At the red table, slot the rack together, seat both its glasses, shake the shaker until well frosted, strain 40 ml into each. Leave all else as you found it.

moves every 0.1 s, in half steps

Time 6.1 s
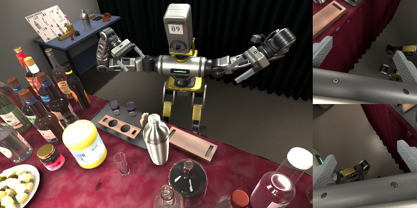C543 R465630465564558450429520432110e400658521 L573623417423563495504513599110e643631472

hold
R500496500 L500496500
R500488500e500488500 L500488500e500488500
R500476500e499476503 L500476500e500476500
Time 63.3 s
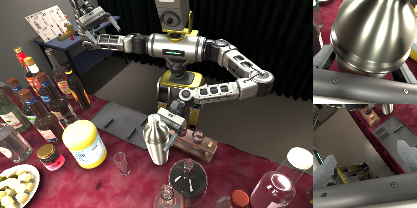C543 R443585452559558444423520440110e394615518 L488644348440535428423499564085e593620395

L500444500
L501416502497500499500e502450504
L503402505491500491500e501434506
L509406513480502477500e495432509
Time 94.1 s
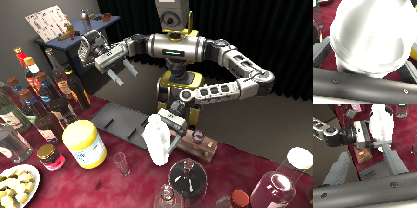C543 R470603389564551442430507429060e402618470 L488645348440534428423500564108e593619395

R541528397492494502500 L500494500
R541528397492496502500 L500482500
R542526399491498500500 L500468500
R538524406491496500500 L500458500
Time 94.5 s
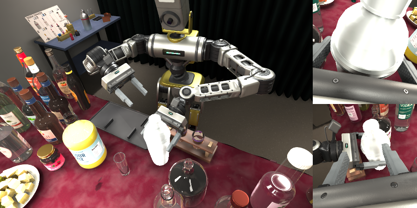C543 R480608367566548442433503426060e413620455 L488640348440534428423500564108e593618396

R529518428494498501500 L500464500
R517512454496500502500 L500476500
R506504477 L501488502
hold
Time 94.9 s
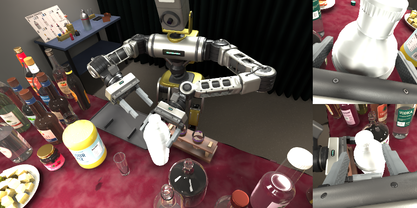C543 R483611359566547442434500425060e420620448 L488635348440534428423500564108e593615396

hold
hold
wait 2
L501500497
L503500496
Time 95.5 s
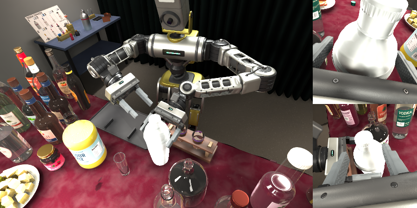C543 R483611359566547441433500425060e420620448 L488635348440534428423500564108e593615396

hold
hold
hold
R506504495 L502500499
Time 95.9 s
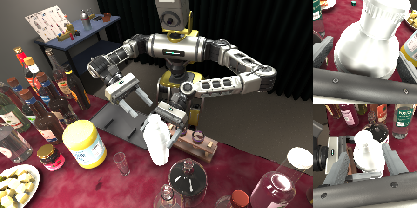C543 R483611359566547441433500425060e420620448 L489635348440534428423500564108e593615396

R515508486 L504500498
R526516476498498501500 L504500498
R534520470
R534522470
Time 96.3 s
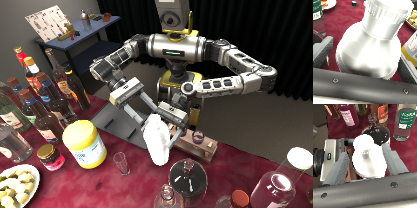C543 R488614354566547442434500425060e425621445 L489635347440534428423500564108e594615396

R532520473 L500498500500500500460
R523516480 L500498500500500500460
R515510486 L502500499500500500460
R507504492 L500500500500500500490
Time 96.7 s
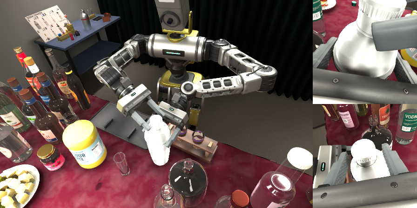C543 R493617350566547442434500425060e430621442 L489635347440534428423500564094e594615396

L500500500500500500490
R500500500 L500500500500500500490
R500500500500500500460
R500500500500500500460
